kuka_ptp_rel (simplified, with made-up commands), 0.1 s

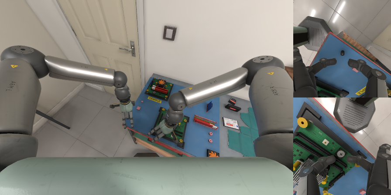R joints 90 29 -120 132 -64 -18 75, 315 -114 52, -3 5 -100, -38 92 6, 26, tips 0 -25 134, 23 97 134, 0 18 131, -23 100 131. L joints 95 27 -118 111 -64 -3 -2, 439 125 67, -4 0 -100, 99 12 -4, 25, tips 0 23 129, 23 -103 129, 0 -20 130, -23 -103 129. Torso joints 774. Base. Head 0 54. Camera 129 0 690, 58 0 -81, 0 -100 0

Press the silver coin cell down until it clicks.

R: GRIP(23.7)
R: SET_thumb({thumb_x 0.0, thumb_y 6.3, thumb_z -2.8})
